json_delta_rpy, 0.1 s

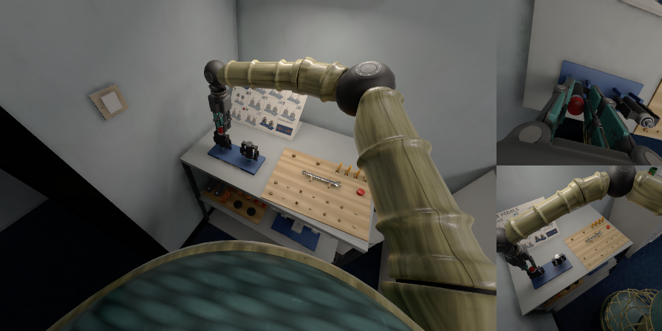R 760 300 157, 0 -1 -100, -27 -96 1, 28. Camera 126 19 683, 62 16 -76, 25 -97 0

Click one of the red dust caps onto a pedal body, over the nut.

{"arm": {"grip": 0.38}}
